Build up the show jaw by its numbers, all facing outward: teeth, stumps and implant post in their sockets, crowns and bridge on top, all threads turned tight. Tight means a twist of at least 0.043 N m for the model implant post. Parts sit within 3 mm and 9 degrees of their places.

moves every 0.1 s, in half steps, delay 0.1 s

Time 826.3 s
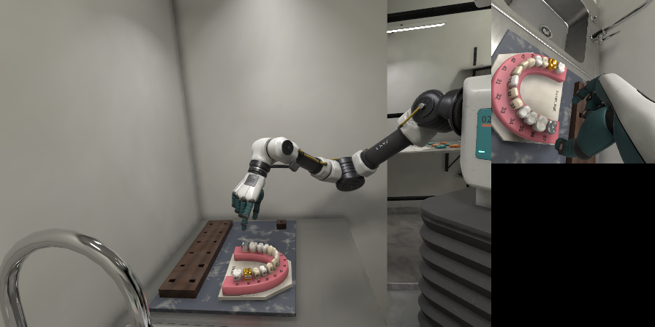C511 R495582455479597510457500410040t515509624i515584625m507543574r490540565l479539559e583566495

Rr500500501
hold
hold
hold
hold
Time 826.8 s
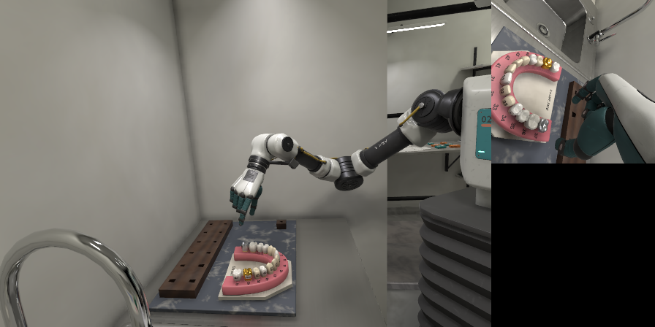C511 R494581456477597511457500410040t515509624i515584625m507543574r490540566l479539559e582565495

hold
hold
R502496498
hold
hold
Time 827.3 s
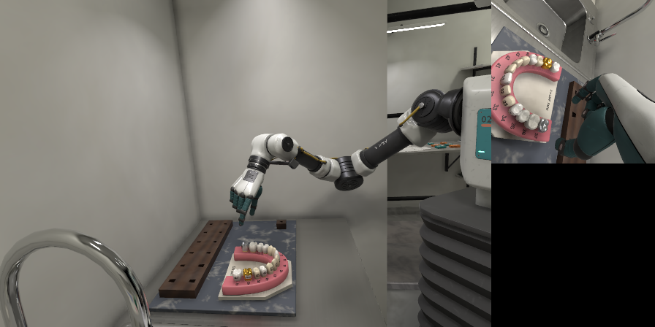C511 R494581456477597511457500410040t515509624i515584625m507543574r490540566l479539559e582565495

done
